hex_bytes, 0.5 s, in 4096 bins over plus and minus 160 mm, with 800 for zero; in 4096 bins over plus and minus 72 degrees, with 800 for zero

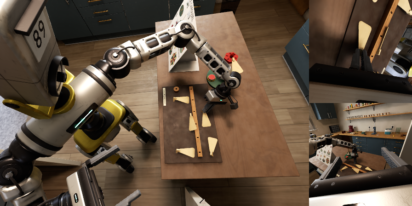R -127 381 14, 84 7 54, 55 -14 -82, 110. L 169 752 314, -43 86 -28, -86 -49 -15, 7. Base. Camera 793, -12 89 44, 99 14 0

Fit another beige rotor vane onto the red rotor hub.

80080080080080080000089297651F8D07F872CFF5800800800
